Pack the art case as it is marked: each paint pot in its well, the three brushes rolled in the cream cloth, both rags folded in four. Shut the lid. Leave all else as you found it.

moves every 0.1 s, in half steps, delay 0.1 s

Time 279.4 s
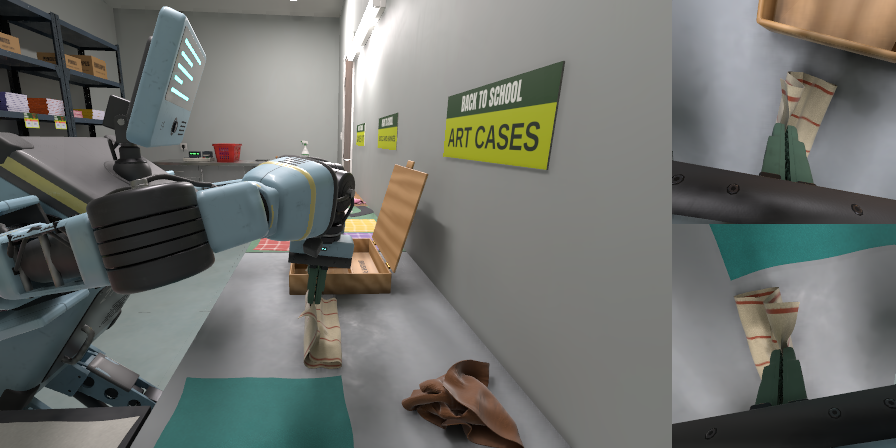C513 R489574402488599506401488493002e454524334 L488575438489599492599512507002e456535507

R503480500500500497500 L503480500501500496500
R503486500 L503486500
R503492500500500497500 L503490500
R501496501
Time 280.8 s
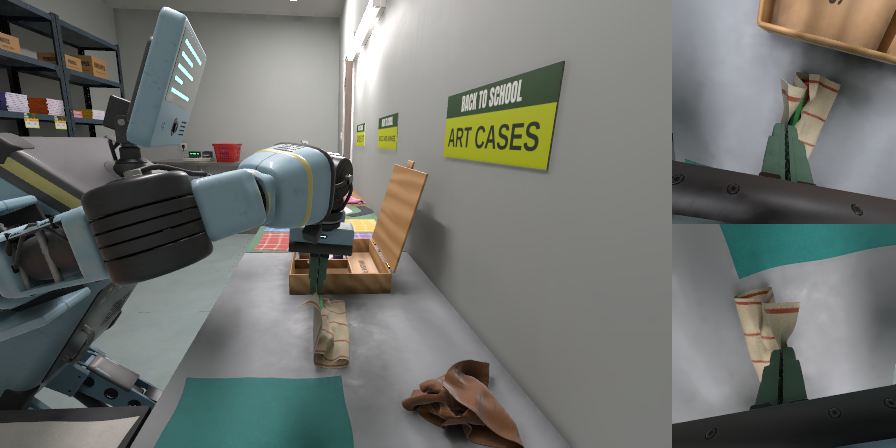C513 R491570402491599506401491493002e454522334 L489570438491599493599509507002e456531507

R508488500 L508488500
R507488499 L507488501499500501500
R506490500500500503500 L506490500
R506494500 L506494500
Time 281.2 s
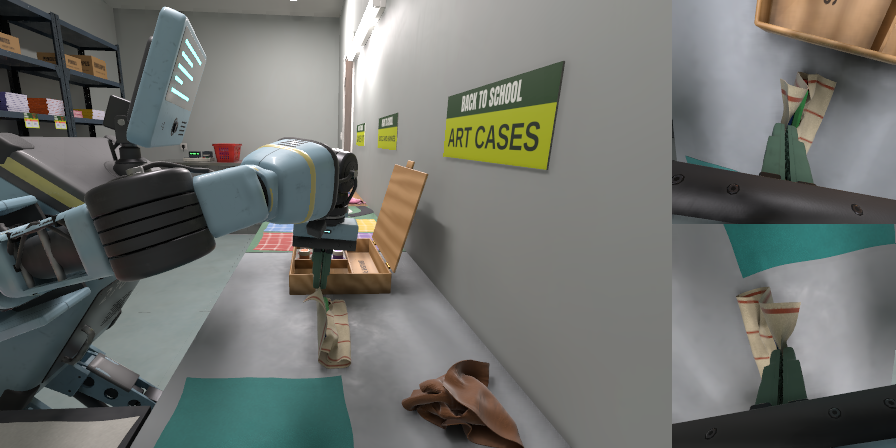C513 R492567402490599506401490494002e454521335 L491568438491599492599510507002e456530505

R504496501 L503496500
hold
hold
hold
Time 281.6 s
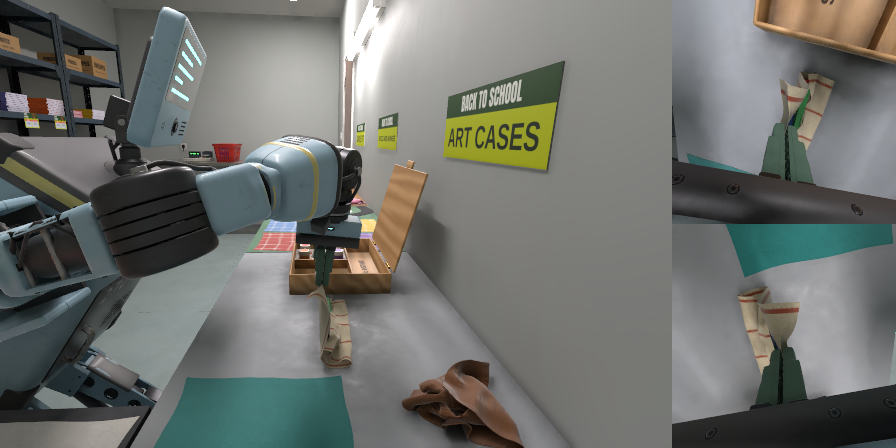C513 R493566402489599507401489494002e454521336 L492567438491599492599510506002e456530505

hold
hold
hold
hold
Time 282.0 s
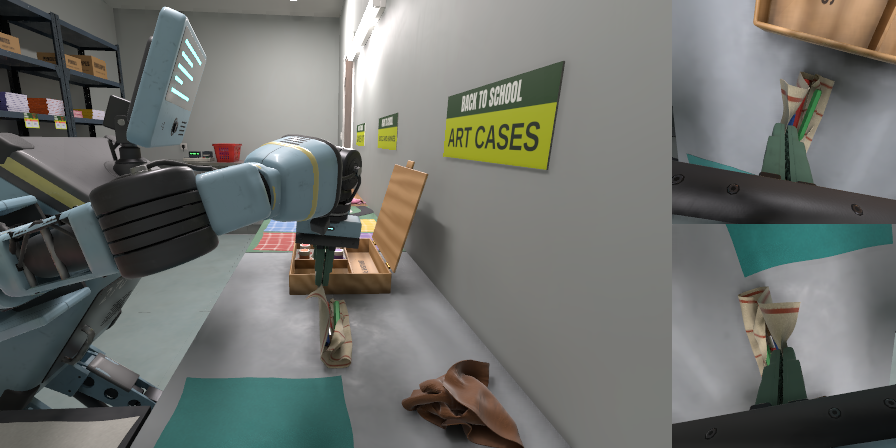C513 R493566402489599506401489494002e454521336 L492567438491599492599510506002e456530505

hold
R496502499500500497500 L497500500
R490502499 L492502500500500497500
R483504497500500494500 L482504499500500494500
R476506499500500492500 L476506499501500493500
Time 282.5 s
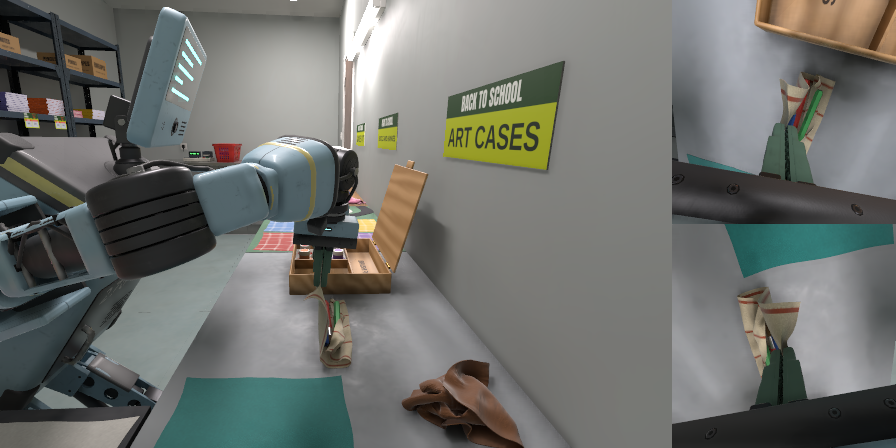C513 R492566402490599506401490494002e454521335 L491567438491599492599509506002e456530506

R472506497501500490500 L473508499503498491500
R470508499501500490500e484494473 L470508499501500490500
R467512499501498490500e483492475 L467512499500500492500
R463516498501498490500 L465518499500500492500
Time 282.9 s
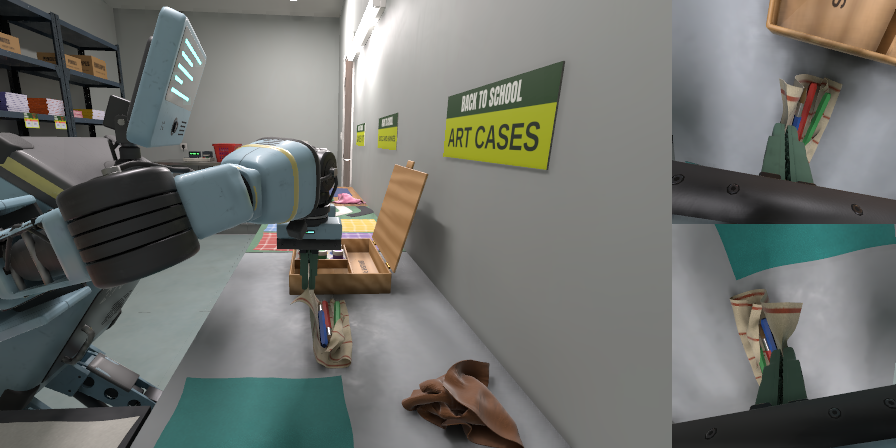C513 R486568402498600507400498494002e451520330 L485568437498600493600502507002e455530510

R460522498500500492500 L462522499501500490500e496500518
R458526498500500492500 L458524498501500490500e495496520
R458530498500500492500 L458528498500500492500
R460532498501500493500 L460532498500500492500
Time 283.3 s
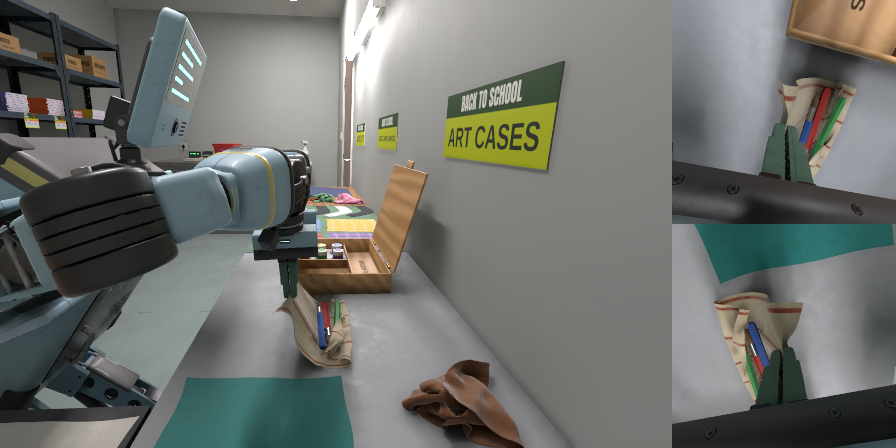C513 R477573401505600507400506493002e448520325 L476573437506600494600495507002e454530514

R463536498501500493500 L463538498500500494500
R465540499501500493500 L466540498500500494500
R467542499500500494500 L467542499500500494500
R470542499500500497500e500510494 L470542499501500496500
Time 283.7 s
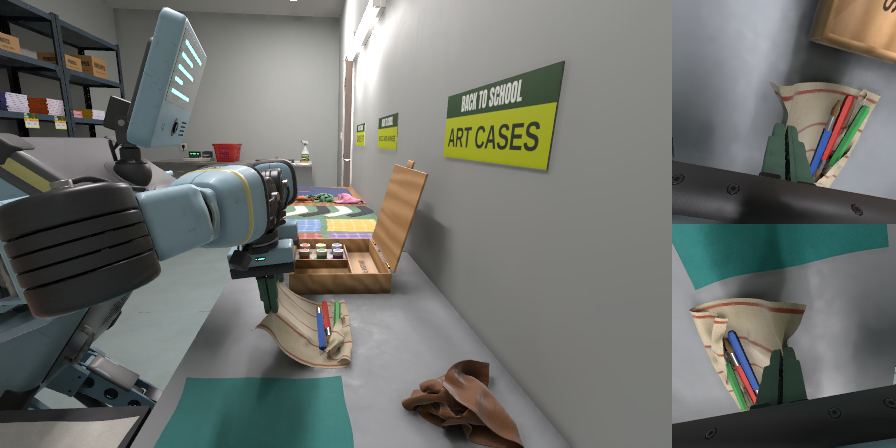C513 R468582401512599508401512493002e446524320 L467582436512599494599489507002e454534516

R475542497500500497500e500510494 L475540497
R477540497e501512496 L477540497500500497500
R482538499 L482538499
R484534499 L484534502500500500500
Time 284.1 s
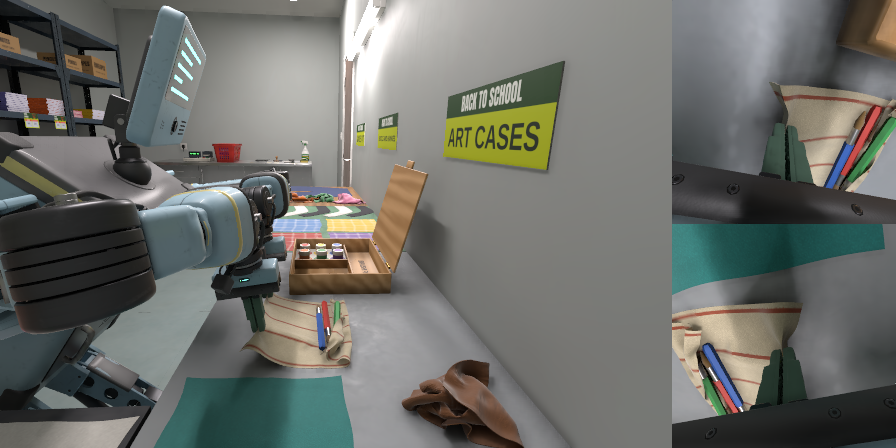C513 R463590400513599508401514493002e446526320 L462590436514599494599487507002e455537516

R487532499 L489530500
R492526500 L492526500
R494518500 L493518499
R497510500 L497510500
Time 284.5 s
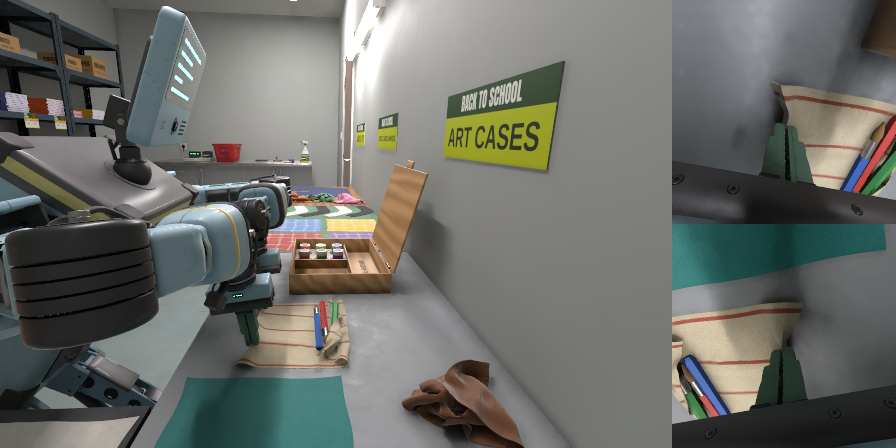C513 R460597400513599508401514494002e447529320 L459597436514599494599487507002e455541516

R499504499
L500502500
R500500500
hold
R500500500500500500520 L500500500500500500520
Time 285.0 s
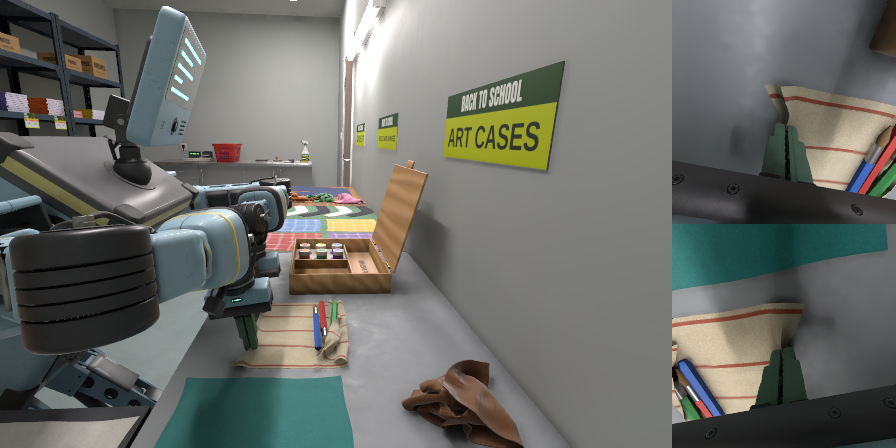C513 R460598400513599508401514493002e447530320 L459598436514599494599487507002e455542516

hold
hold
hold
hold
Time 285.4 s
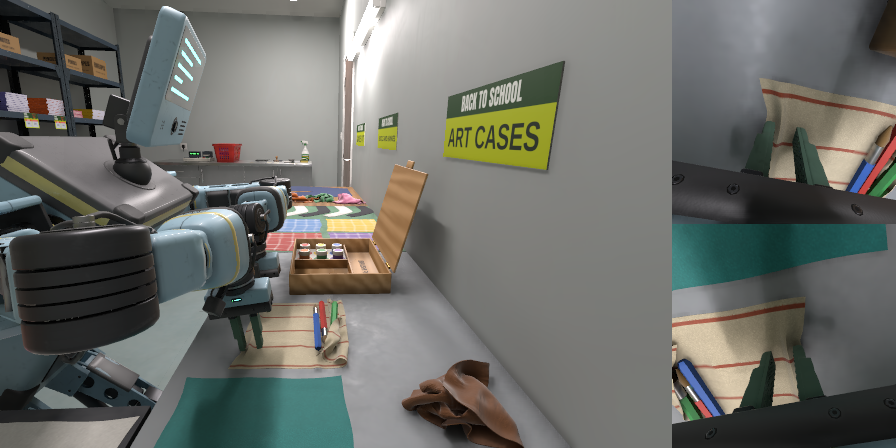C513 R460598400513599508401514494022e447530320 L459598436514599494599487507022e455542516

L500498500
hold
R501498501
L500498500
R500494500 L501494499
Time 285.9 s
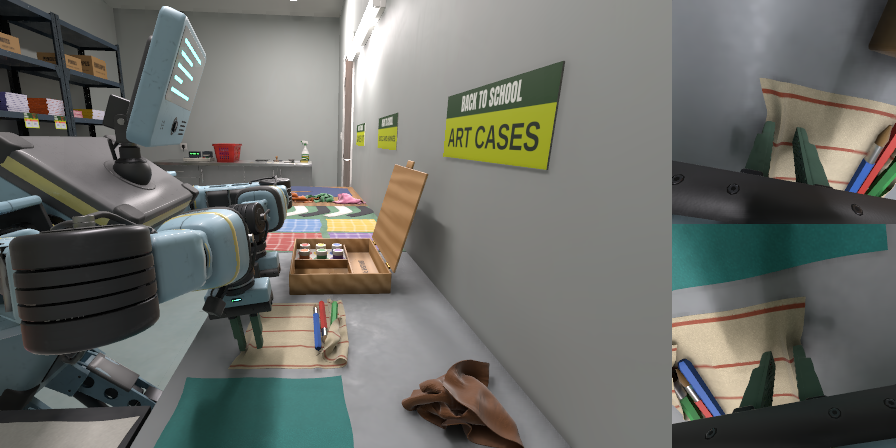C513 R460598400513599508401514494022e447530320 L459598436514599494599487507022e455541516

R500486500 L501488499
R503474500500500503500 L503474500500500503500
R510464501499500507500 L508464500500500506500
R523460503500500508500 L523462503499500507500
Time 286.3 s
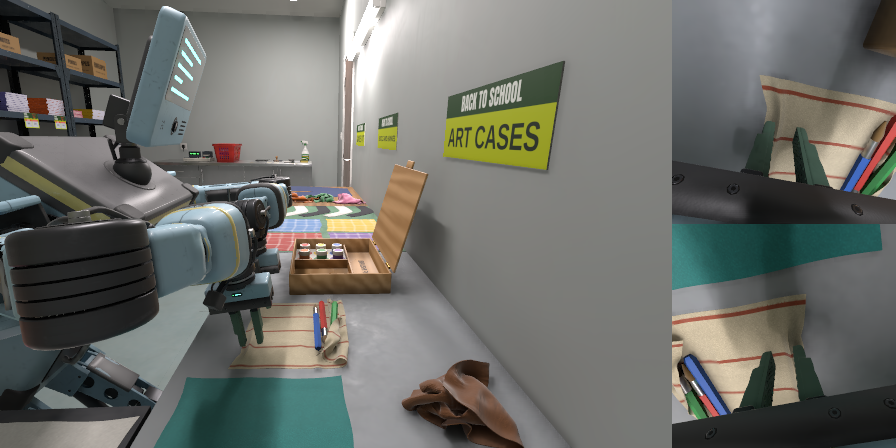C513 R460595400513599508401513494022e447529319 L459595436513599494599487507022e455540516

R538462504501500507500e500482508 L538464501499500507500
R559470505500500506500e507488515 L559468502499500507500
R575478506500500506500e516496524 L574476502499500507500e501492496
R582482508501500507500e519500527 L581482503499500507500e503494489
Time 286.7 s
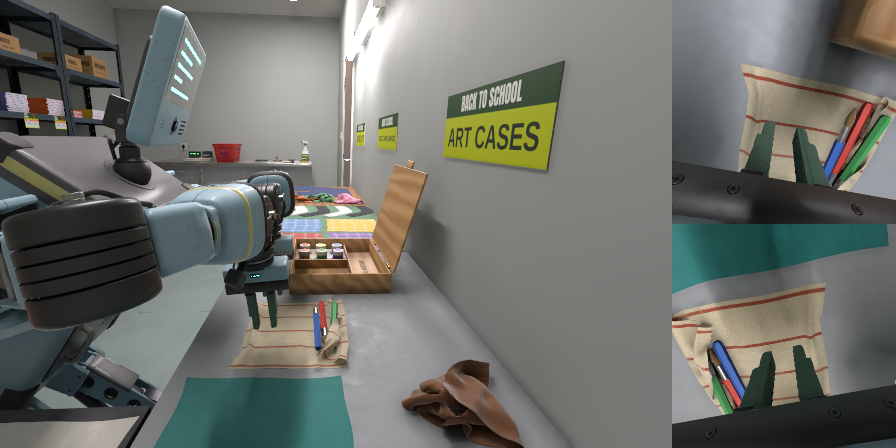C513 R469587401507599508401508494022e447526321 L468587436508599493600493507022e455537516

R582482508500500506500 L583482503497500506500e504494482
R579484508500500506500 L579482502499500504500
R575484506501500504500 L574484502499500504500
R555486504500500503500 L555488501
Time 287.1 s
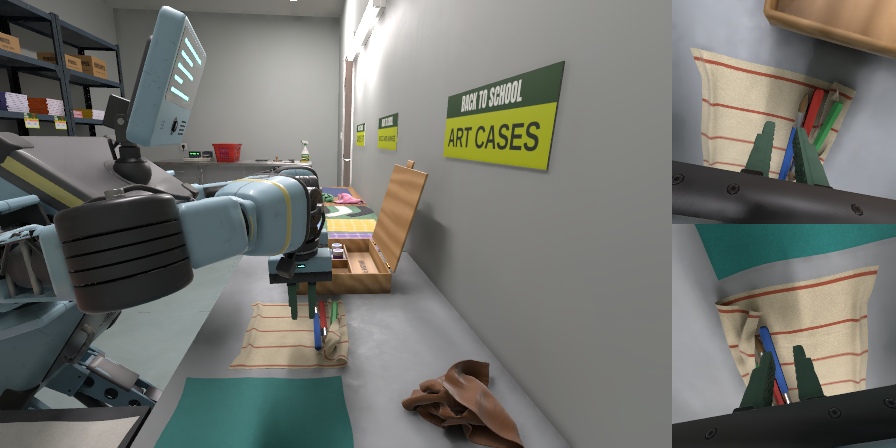C513 R487583403501600508400502493022e452526329 L486583437503600492600498507022e456536512

R534492502 L535492501499500501500
R517496503500500500500 L516494501
L504500501
hold
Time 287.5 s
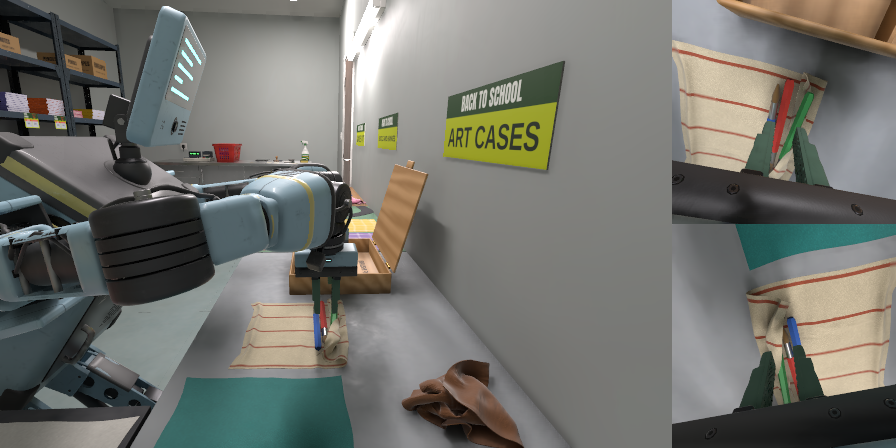C513 R495581404499600508400500493022e455527333 L494581437500600491600500507022e456536509

L500500500
R499500499500500500514 L501500499500500500508
R500502497 L510506498
R500504494 L520514497
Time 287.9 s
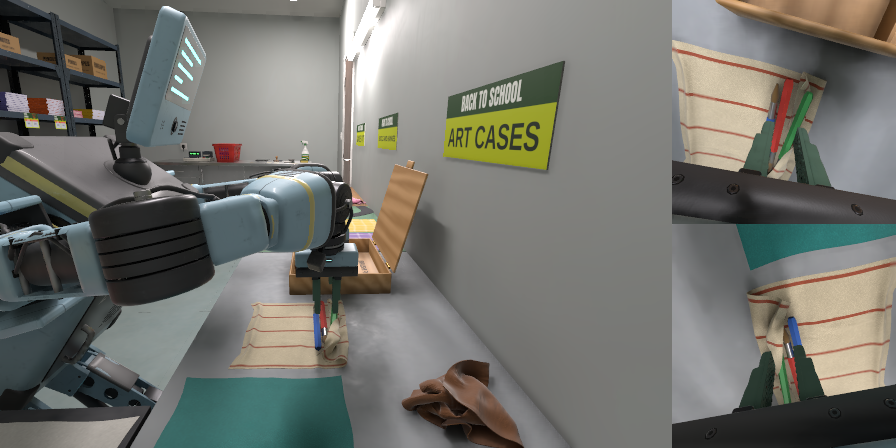C513 R495581404500600509400500493030e455527333 L495581437501600491600500506030e456536508

R501506490 L532522493
R501506487 L544528490
R501508487 L549532490
R500508489 L548532488
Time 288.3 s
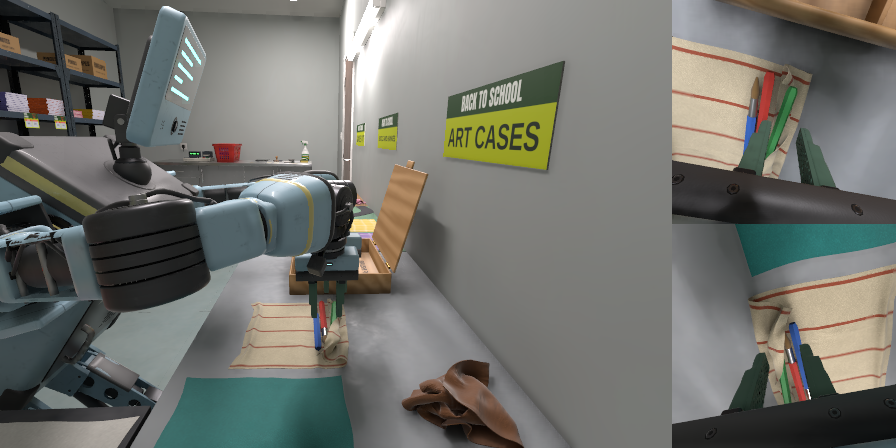C513 R496582401499600509400500493036e454527332 L503586436500600491600500507030e457539504

R500508492 L537530491
R501510493e496500493 L523528494
R500510494e497498494 L510526498e501506493
R500508497 L503524500
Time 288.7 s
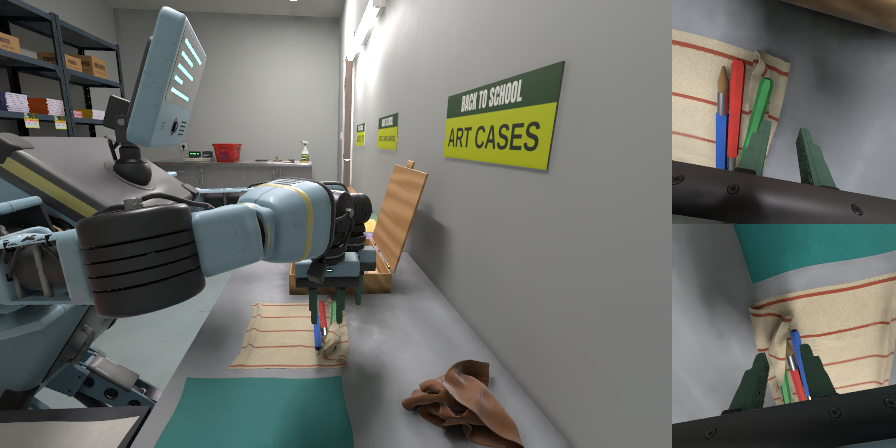C513 R496584399499600509400500493036e454528330 L510593434500600491600500507030e458543496

R501506499 L497520500
R501508499 L494520500
R500506497 L493512499
R499504499 L489506497
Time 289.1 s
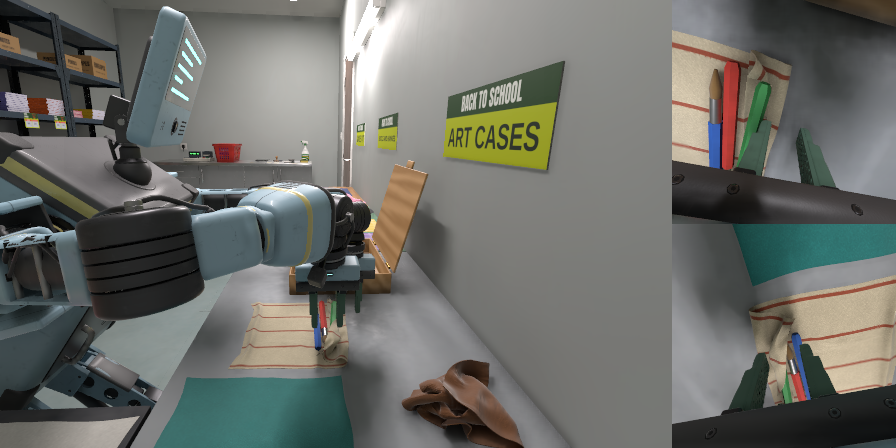C513 R496586399499600509400500493036e453529330 L509598434501600491600500507030e458544497

L486502497
R500502500 L486500500
L486500500
R500504500 L486500497
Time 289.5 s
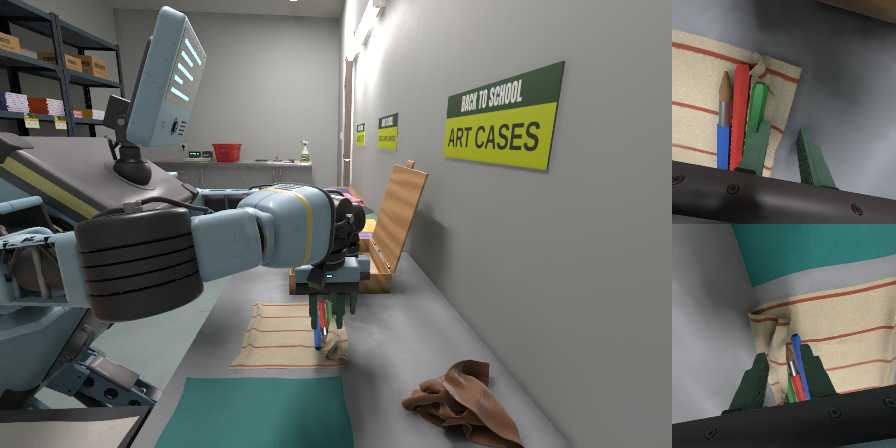C513 R496586399499600509400500493036e453529329 L506598434501600491600500507030e458545499

L486500497501500501500
R500502497 L486500497
L486500497
R500502500 L486500497
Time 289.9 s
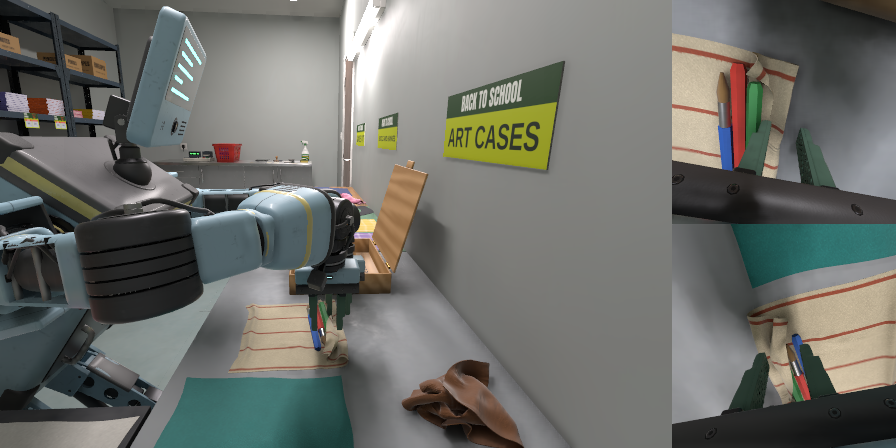C513 R496587399499600509400500493036e453529329 L503598433500600492600500507030e458545500

L489500500
R500502500 L494500500
L497500500
hold
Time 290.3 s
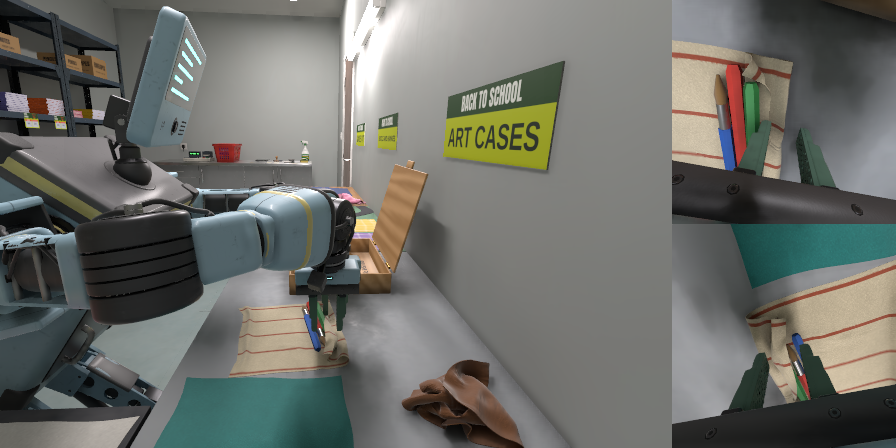C513 R496587399499600509400500493036e453529329 L501598433500600492600500507030e458545501

hold
hold
R500502494500498500500 L500498500
R501506487499496499500 L501494499
R501510479496494499500 L501488499
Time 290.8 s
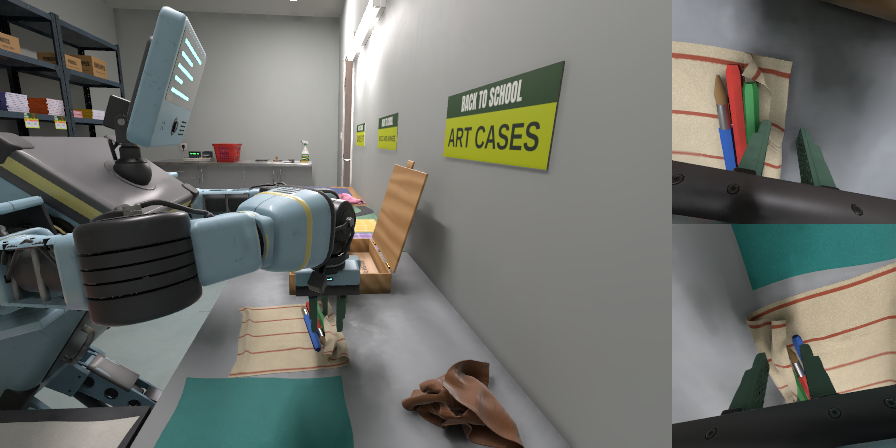C513 R496587398499600509400500492036e453530329 L501598433500600492600500507030e458545501

R501512476496492499500 L501484499499500499500
R501516482497492500500 L501478501
R500520489497496500500 L499474501
R500522494 L497470503
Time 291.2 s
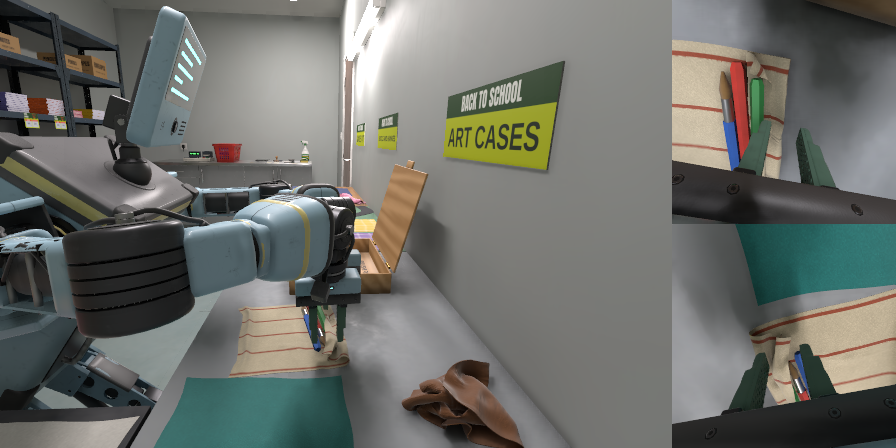C513 R496591393500600506401500487036e452531327 L501594433501600491600500507030e458543502

R500522497 L496468504e497476506
R500522500 L494468503
R501520501 L496470501
R500516500 L497478503
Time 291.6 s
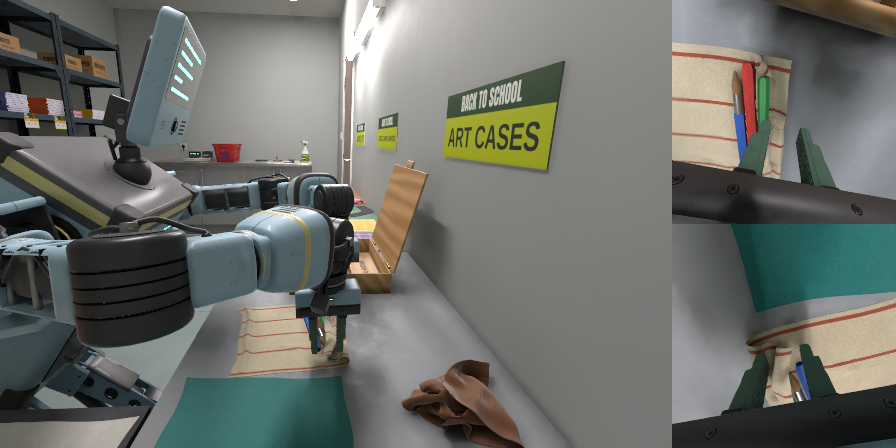C513 R496595393500600505401500487036e453533326 L500587433501600491600499507030e457539502

R500512500 L497486503
L499492501
hold
hold
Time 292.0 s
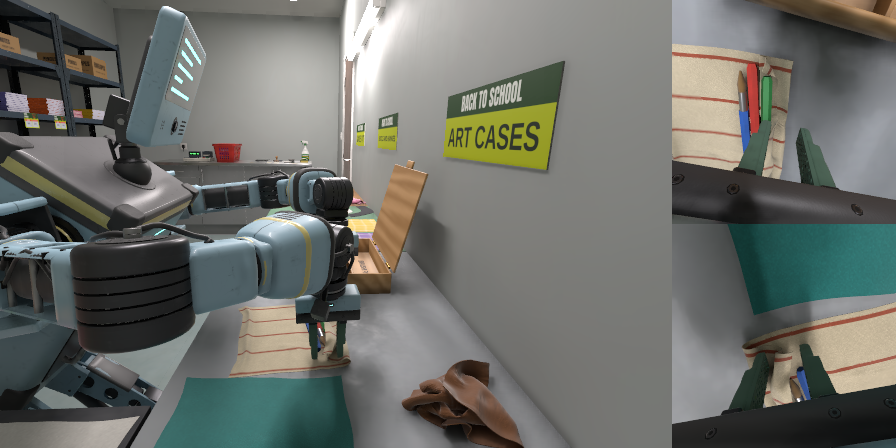C513 R496597393500600505401501487036e453535326 L500584434501600491600500507030e457537503

hold
R500500500500498500464
hold
hold
hold
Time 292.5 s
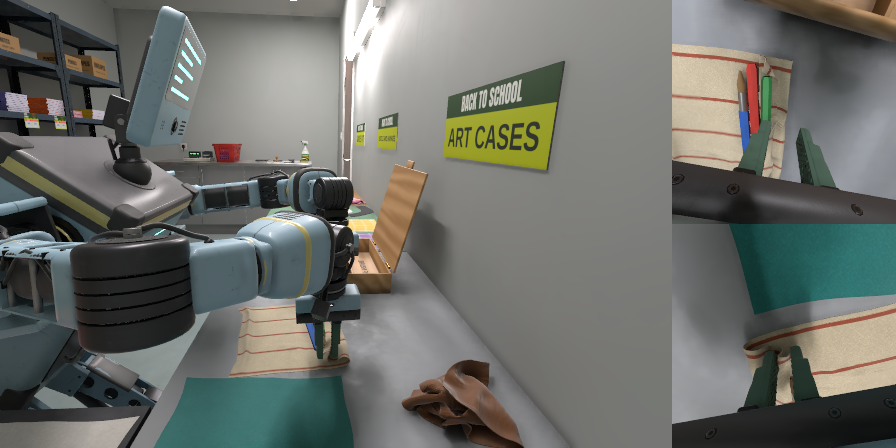C513 R496597393500600505401501486009e453535326 L500584434501600491600500507030e457537503

hold
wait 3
R501496499
R503492500e500490503
R504486499
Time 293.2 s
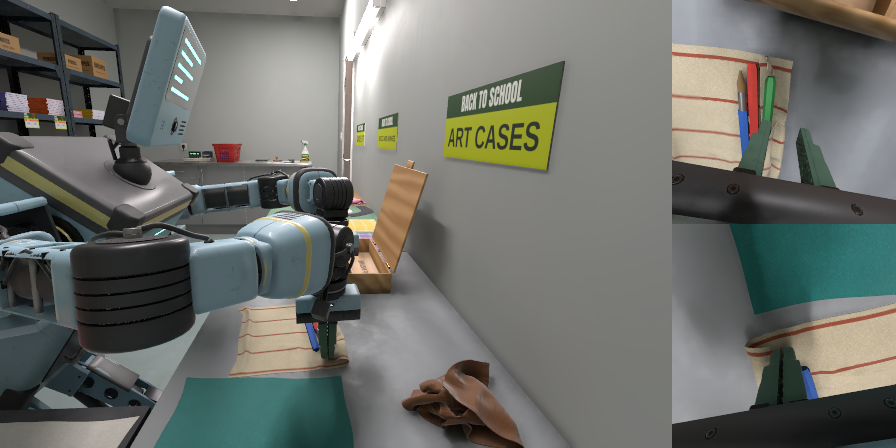C513 R496597393500600505401500486002e453534326 L500584434501600491600500507030e457537503

R506482500
R507480499
R508478500
R508478500
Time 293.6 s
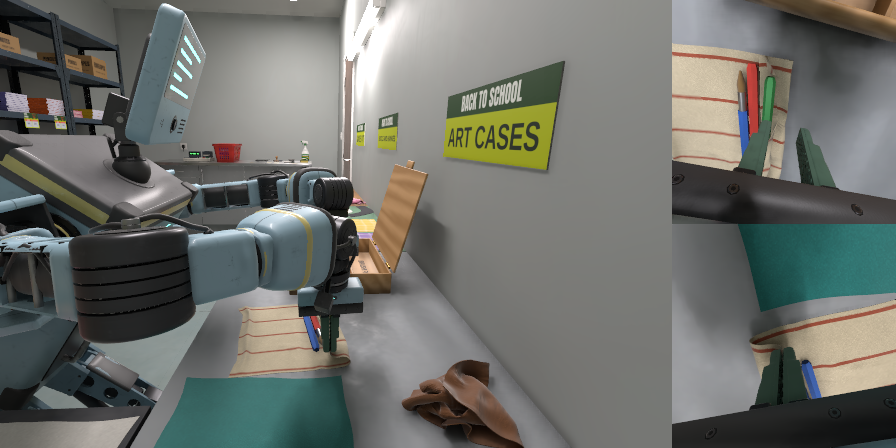C513 R497593393500600505401500486002e453532327 L500584434501600491600500507030e457537503

R510478498499502501500
R514480497
R517482497500500500500
R517484497
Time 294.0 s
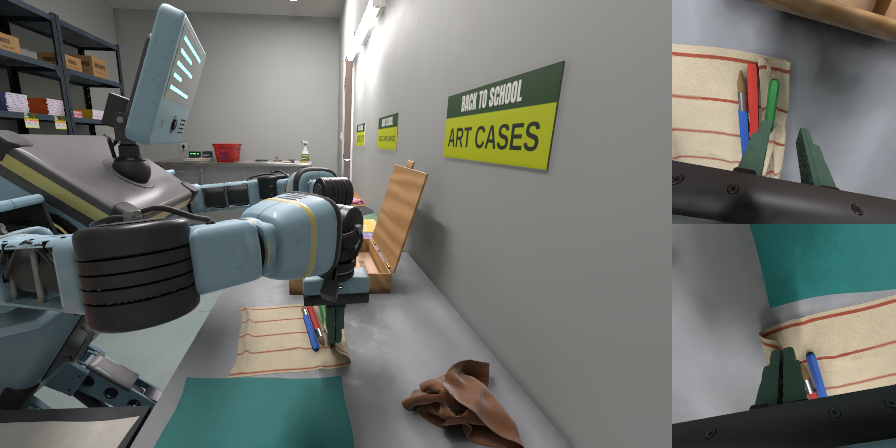C513 R500589393499600505401500487002e453531328 L500584434501600491600500507030e457537503

R513484498
R510488498
R507492499
hold
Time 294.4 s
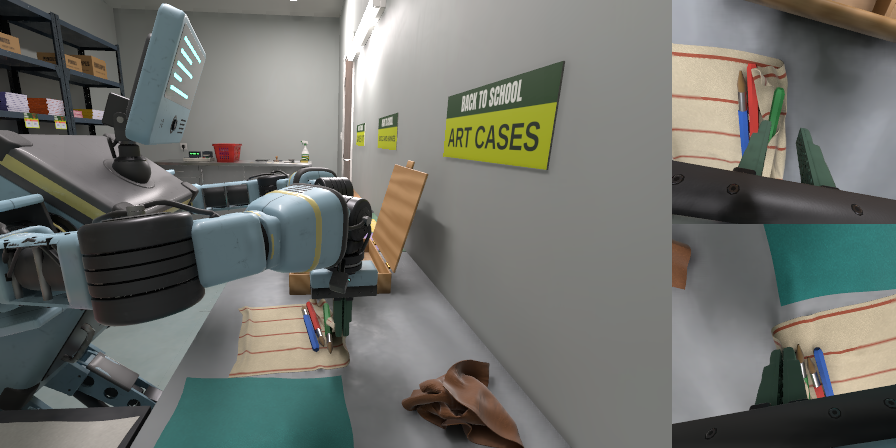C513 R503586392499600505401500487002e454530330 L500584434501600491600500507030e457537503

hold
hold
R500500500 L496508501503500500495
L490520502507500501500
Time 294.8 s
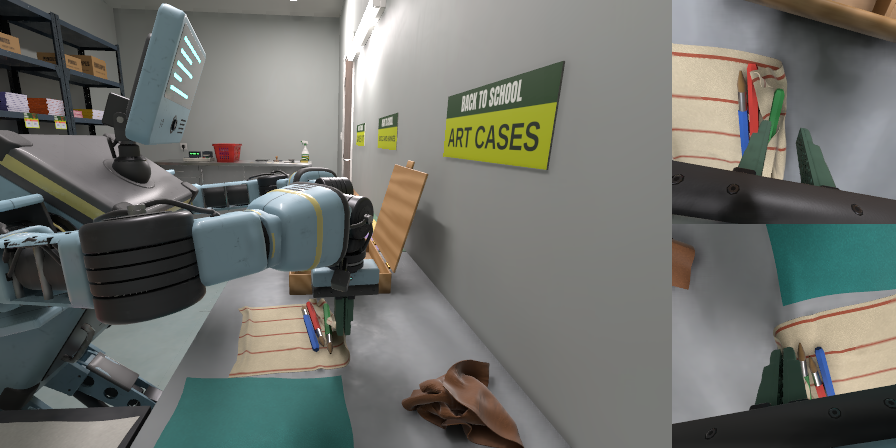C513 R503585392499600505401500487002e454530330 L500584434501600491600500507030e457537503

L486532503510500501500
L486540503513500501500
L490538502510500501500
L494532500
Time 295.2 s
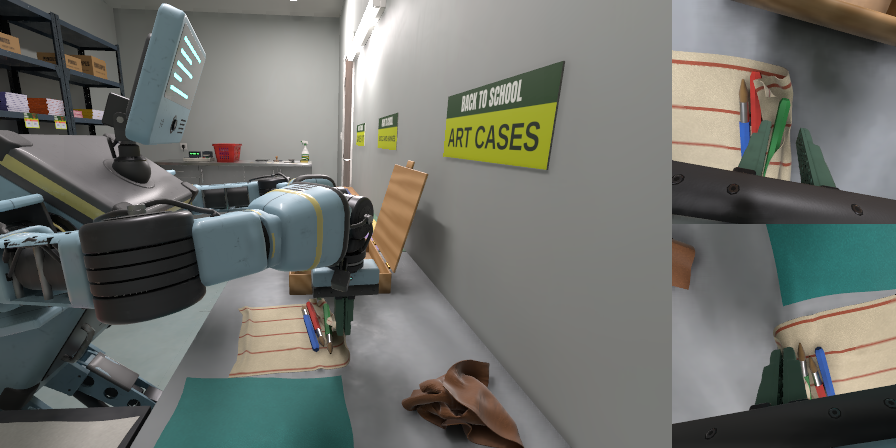C513 R503585392499600505401500487002e454530330 L497590435500600498600500507030e457539501

L499528501
L500526503
L500520500
L500512500
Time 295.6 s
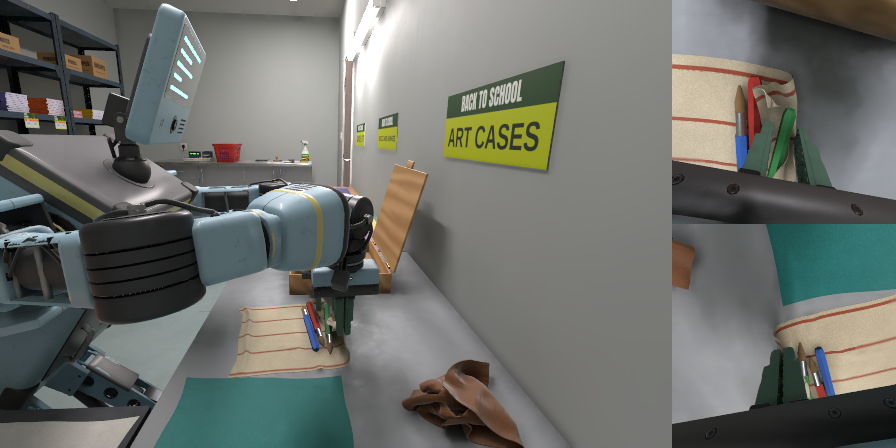C513 R503585392499600505401500487002e454530330 L496597435500600500600500507025e458543501

L500506500
hold
hold
hold
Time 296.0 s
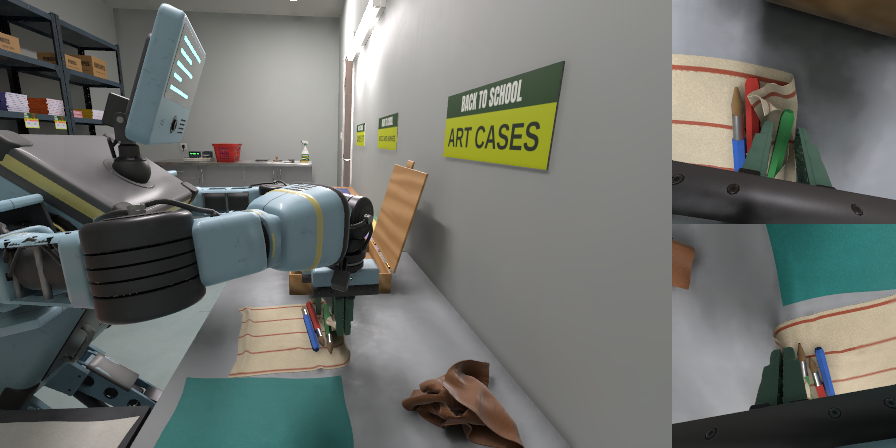C513 R503585392499600505401500487002e454530330 L496598435500600500600500507025e458544501

L500500500500500500496
hold
L500500500500500500496
hold
